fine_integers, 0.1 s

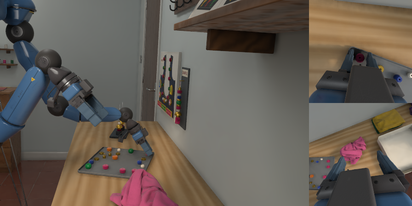R 536 -230 316, 70 0 -71, 0 -100 0, 94. L 672 335 25, 57 4 -82, 7 -100 0, 39. Camera 720 -1113 515, -2 99 -16, 100 3 5
53550,-23005,31569,-29032,3,-11963,9400,67233,33537,2496,-29753,-993,-9326,3948

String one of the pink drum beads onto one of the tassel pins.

53566,-23005,31558,-29033,3,-11961,9400,67237,33537,2496,-29735,-990,-9347,48
